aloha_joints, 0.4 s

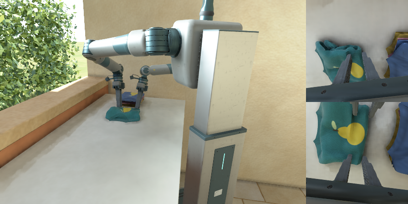R joints 65 3 -89 81 -99 72 20, 510 169 840, -19 29 -94, 80 -51 -32, 30. L joints 82 35 -111 80 99 -80 -78, 579 280 841, -34 5 -94, 80 -51 -32, 30. Torso joints 788. Base. Camera -782 640 1339, 86 -39 -32, -41 -91 3
[1.427, 0.617, -1.937, 1.402, 1.736, -1.392, -1.363, 0.24, 1.143, 0.051, -1.561, 1.414, -1.734, 1.249, 0.340, 0.23, 0.788, 0.000, 0.000, 0.000]

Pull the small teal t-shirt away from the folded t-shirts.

[1.478, 0.707, -1.917, 1.549, 1.685, -1.277, -1.319, 0.24, 1.225, 0.039, -1.608, 1.517, -1.844, 1.305, 0.487, 0.23, 0.788, 0.000, 0.000, 0.001]
